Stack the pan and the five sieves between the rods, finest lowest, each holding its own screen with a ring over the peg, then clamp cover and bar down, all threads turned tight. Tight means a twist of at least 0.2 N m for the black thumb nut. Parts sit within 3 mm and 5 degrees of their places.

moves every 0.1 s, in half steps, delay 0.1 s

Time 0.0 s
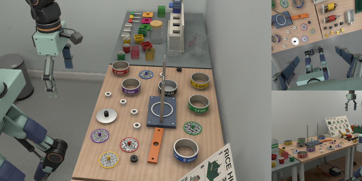C539 R441634422500600500489500401138e364553463

hold
B501501500
B504505500
B507510500
B510515500
B514519499
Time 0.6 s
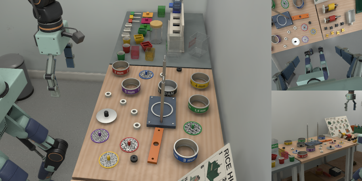C539 R443634424501600500489500401138e366553465

B517523499
B520527499
B522531500
B523533500
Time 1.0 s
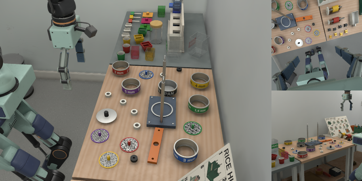C539 R451634433501600500488500401138e374553474

B524535499
B525535499
B526536499
B526536499
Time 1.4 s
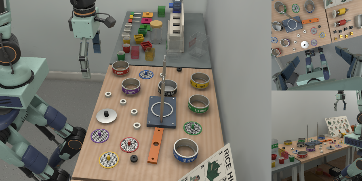C539 R464634447500600500488500401138e387553488

B526535499
B525534499
B523532500
B521530500
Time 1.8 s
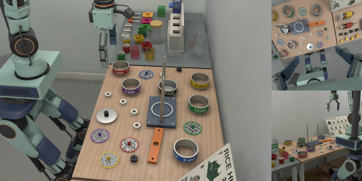C539 R477634460500600500488500401138e400553502

B519527499
B516523499
B513519500
B510514500
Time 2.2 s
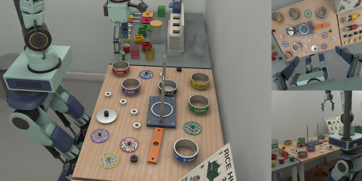C539 R487634471500600499488500401138e410553513

B507509500
hold
hold
hold
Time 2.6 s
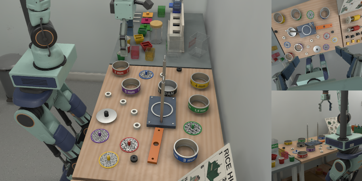C539 R491634475500600499488499401138e413553517

hold
hold
R514512516500496500500
R531524535500490500500
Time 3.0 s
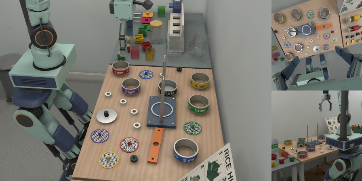C539 R490634475500600500488500401138e413553517

R548536554500484500500
R557544565500480500500
R560548570500480500500
R560548572500480500500
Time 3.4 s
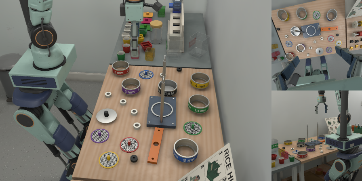C539 R500642486500600500499500400138e421555521

R562550572500478500500
R562550572500480498500
R562548570500480498500
R562548572502480498500
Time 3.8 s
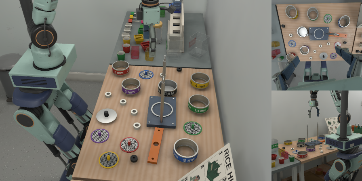C539 R513653502500600499515499401138e433559528

R562550572502480498500e553534535
R560552570500478498500
R557558565500478498500
R552566559500478498477
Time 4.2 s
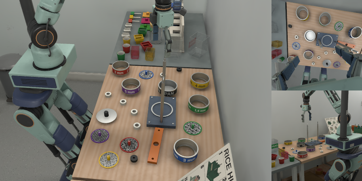C539 R527664518499600500531500405138e445567535

R543580547500476498500
R533588537500476498500
R522596526502478498500
R514602516502478498500e541542510
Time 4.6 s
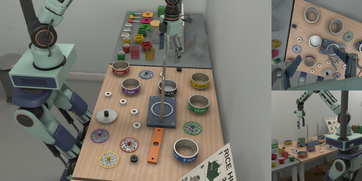C539 R536681529499600499547500412119e456577540

R505604505500478498500
R500604500500480498500
R498598498500482500500
R500582500500484500500
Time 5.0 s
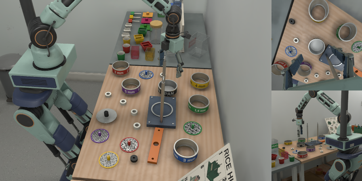C539 R538705531499600500561500421115e466586541

R500562502500488498500
R500540500500492498500
R500520498
hold
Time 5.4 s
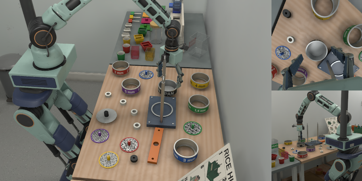C539 R538719531499600500568500427115e471593541

hold
hold
R494522501
R492542501
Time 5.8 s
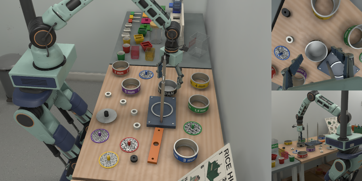C539 R538720531500600500569500427115e471594540

R494548501
R498536500e511522506
R498520498
R500506500
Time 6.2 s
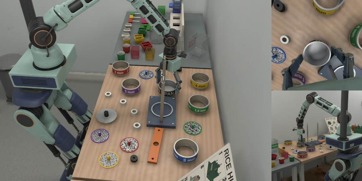C539 R537729531499600500568500427115e474598541

hold
R500500500500500500460
R502500500500500500460
R500500500500500500460
R500500500500500500460
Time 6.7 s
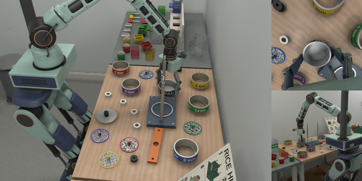C539 R537729531500600500568500427105e474599541

R500500500500498500460
R500500500500498500490
R500500500500500500490
R500500500500502500490
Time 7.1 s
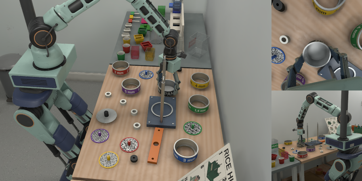C539 R537730531500600500569500428096e474599541

hold
hold
hold
hold
R500474500
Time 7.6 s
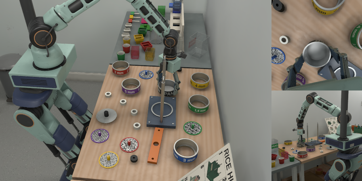C539 R537729531500600500568500427096e474599541

R500444500
R500414500
R500398500500502500500
R500388500
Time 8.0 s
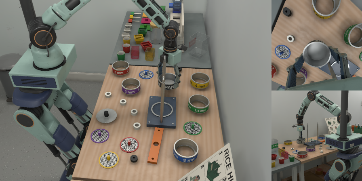C539 R537716531500600500568500427096e470592541

R500388500e460452500
R500392500500502500500e462458500
R500392500e464460495
R500388498500502500500e465464493
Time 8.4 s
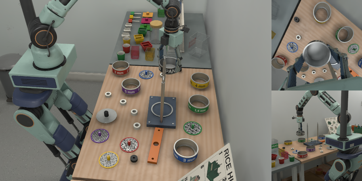C539 R537692531501600500567499426096e461581540

R500390500
R502388500500502502500
R500392498500504502500
R500392490
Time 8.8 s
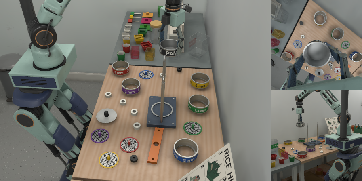C539 R537667531500600500566500425096e453573538

R495398477500502500500
R489410454
R482424431500502500500
R477450411502504500500
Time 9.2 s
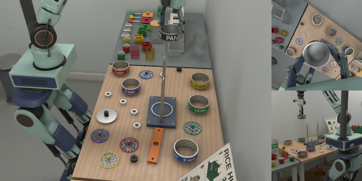C539 R535646524500600500565500424096e448569534

R474476403e488486472
R475502397500502500500
R477524401
R480554418
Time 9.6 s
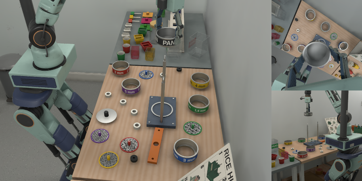C539 R530642502500600501563500423096e445565527

R484580445498502500500
R492600472
R497604491
R500608498
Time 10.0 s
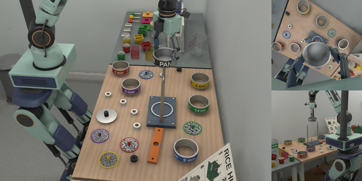C539 R527661492500600500563500422096e448566523

R500606502e537528508
R500608502e539532508
R500606502e540534502
R498606500e543538498
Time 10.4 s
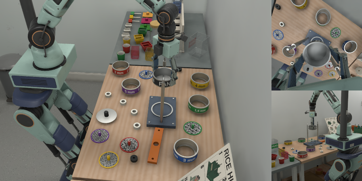C539 R527685492500600500563500422096e456573524

R500604500
R500596500
R500584502
R498566500
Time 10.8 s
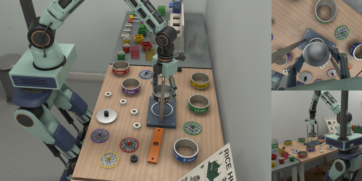C539 R527708492500600500563500422096e465581523

R500544500
R500520500
hold
hold
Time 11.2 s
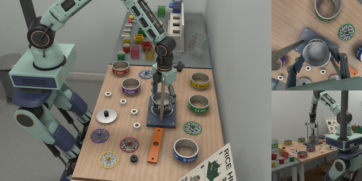C539 R527717492500600500563500422096e470587522

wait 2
R498512500
R498526498500500502500
R498530498
R500524500
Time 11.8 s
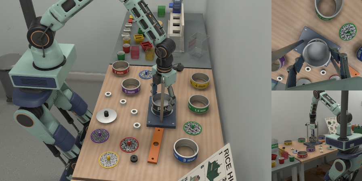C539 R527720491499600500563500422096e471589521

R500520502
R500518500500500500512
R500510500
hold
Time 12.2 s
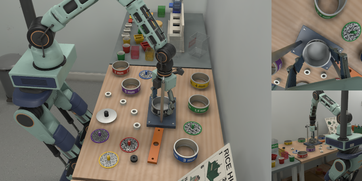C539 R527725491499600500563500422097e473592520

hold
hold
hold
R500476500
R500450500e480472511
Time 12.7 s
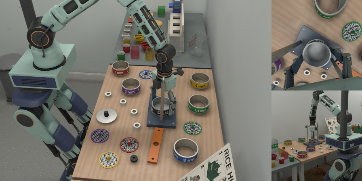C539 R527725491499600500563500422108e473592520

R500424500e470460514
R504410499500500500506e464456511
R520408487500506500500e473468502
R540420476502514498500e493490493
